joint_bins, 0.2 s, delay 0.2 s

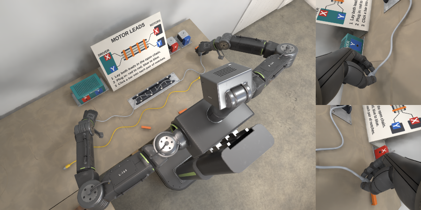R joints 75 92 -97 118 85 -33 -27, 426 -362 51, 14 -15 -98, 67 74 -1, 8, tips 12 26 104, 20 45 106, 5 49 105, -9 36 47, -18 35 43. L joints 92 95 -113 115 87 -32 -36, 427 399 50, 21 20 -96, -67 74 1, 8, tips 13 -28 104, 20 -47 105, 5 -49 105, -9 -36 47, -18 -35 43. Torso joints 675. Base. Camera 11 350 1133, 25 -25 -94, -58 -81 6

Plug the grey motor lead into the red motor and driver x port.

130 109 128 112 152 116 92 0 129 130 127 127 127 127 128 127 127 128 128 128 128 128 128 124 111 131 106 164 110 81 0 128 128 128 128 128 128 128 128 128 128 128 128 128 128 128 128 128 128 128
